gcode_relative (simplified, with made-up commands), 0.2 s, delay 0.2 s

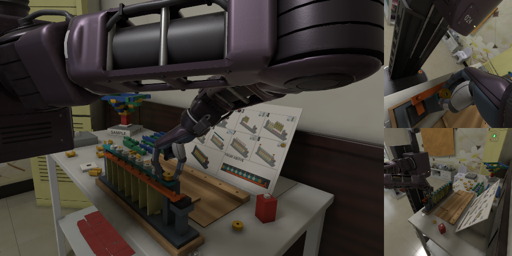R 279 -144 927, 0 0 -100, -48 88 1, 19, tips 13 23 104, 20 54 105, 5 55 105, -9 36 47, -18 35 43. Base. Camera -4 -522 1143, 66 71 -23, 74 -67 2

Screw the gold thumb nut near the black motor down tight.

G91 G1 X-0.1 Y-0.8 Z-0.4 A-0.3 B-0.4 C12.9 S23.8
M100 (thumb) -0.1 -7.1 0.7
M100 (index) 0.5 5.8 0.6
M100 (middle) 0.0 5.3 0.3
